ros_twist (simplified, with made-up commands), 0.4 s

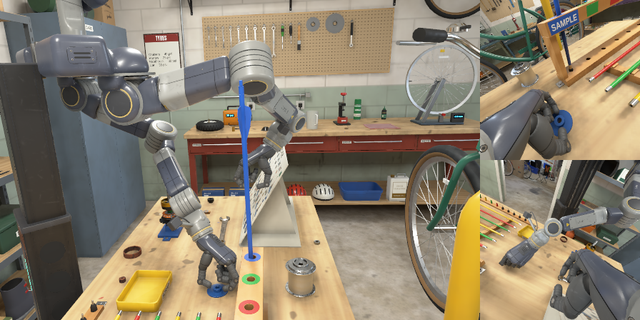R 374 -311 1057, -17 -19 -97, -73 68 0, 10, tips 18 30 106, 18 65 108, 6 44 74, -10 40 66, -22 39 59. L 180 -390 862, -26 -16 -95, -53 85 0, 17, tips 17 -24 106, 17 -69 108, 6 -44 75, -10 -40 66, -21 -39 60. Base. Camera -221 -1005 1393, 60 76 -26, 78 -63 -3

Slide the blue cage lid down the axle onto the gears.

right_twist: {linear: {x: 0.000, y: 0.000, z: 0.000}, angular: {x: 0.00, y: 0.00, z: 0.00}}
right_gripper: {position: 0.009}
right_thumb: {thumb_x: 0.000, thumb_y: 0.000, thumb_z: 0.000}
right_index: {index_x: 0.000, index_y: 0.000, index_z: 0.000}
right_middle: {middle_x: 0.000, middle_y: 0.000, middle_z: 0.000}
right_ring: {ring_x: 0.000, ring_y: 0.000, ring_z: 0.000}
right_little: {little_x: 0.000, little_y: 0.000, little_z: 0.000}
left_twist: {linear: {x: -0.001, y: 0.002, z: -0.003}, angular: {x: 0.01, y: 0.01, z: 0.00}}
left_gripper: {position: 0.012}
left_thumb: {thumb_x: 0.000, thumb_y: -0.011, thumb_z: 0.000}
left_index: {index_x: 0.000, index_y: 0.012, index_z: 0.000}
left_middle: {middle_x: 0.000, middle_y: 0.000, middle_z: 0.000}
left_ring: {ring_x: 0.000, ring_y: 0.000, ring_z: 0.000}
left_little: {little_x: 0.000, little_y: 0.000, little_z: 0.000}
cmd_vel: {linear: {x: 0.000, y: 0.000}, angular: {z: 0.000}}
